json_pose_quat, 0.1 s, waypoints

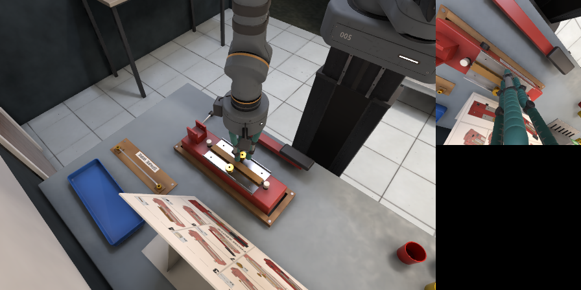R 398 -102 87, -1 1 -100, -99 15 1, 21. Base. Camera 724 129 665, -42 -42 -80, -68 74 -3
{"arm": {"position": [0.398, -0.102, 0.087], "rotation": [0.001, 0.653, -0.757, -0.006], "gripper": 0.021}, "base": [0.000, 0.000, 0.000]}

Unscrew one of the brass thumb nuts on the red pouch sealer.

{"arm": {"position": [0.398, -0.103, 0.086], "rotation": [-0.002, 0.822, -0.570, -0.006], "gripper": 0.012}, "base": [0.000, 0.001, 0.000]}
